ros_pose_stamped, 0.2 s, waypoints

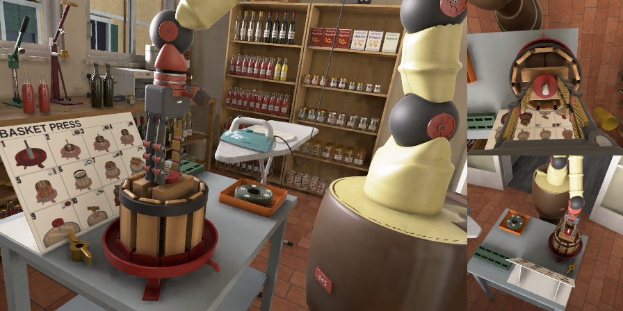R 545 -167 225, 0 0 -100, 73 69 0, 56. Base. Camera 644 467 460, -36 -89 -29, -93 34 11
pose: {position: {x: 0.5447, y: -0.1666, z: 0.2249}, orientation: {x: -0.396, y: -0.918, z: 0.001, w: 0.001}}
gripper: {position: 0.0562}
base: {forward: 0.0000, left: 0.0000, turn_left: 0.000}

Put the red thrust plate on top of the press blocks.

pose: {position: {x: 0.5457, y: -0.1668, z: 0.2254}, orientation: {x: -0.396, y: -0.918, z: 0.001, w: 0.002}}
gripper: {position: 0.0754}
base: {forward: 0.0000, left: -0.0001, turn_left: 0.000}
